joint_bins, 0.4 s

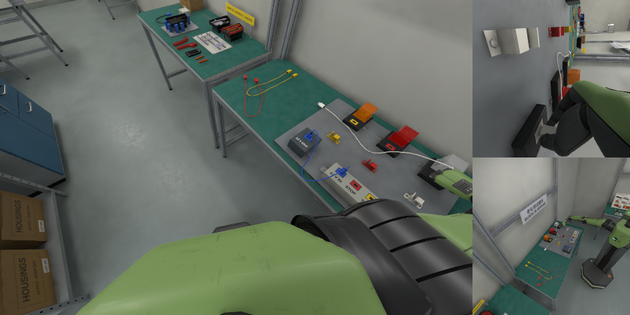R joints -24 68 13 62 10, 200 -819 42, 41 -69 -60, 86 51 0, 4, tips 16 32 124, 16 59 126, 7 45 63, -10 43 56. Torso joints 673. Base. Camera 114 -9 601, 48 -9 -87, -18 -98 0

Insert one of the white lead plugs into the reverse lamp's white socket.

128 130 126 134 130 21 124 104 137 124 154 140 128 128 128 128 128 128 128 128 128 128
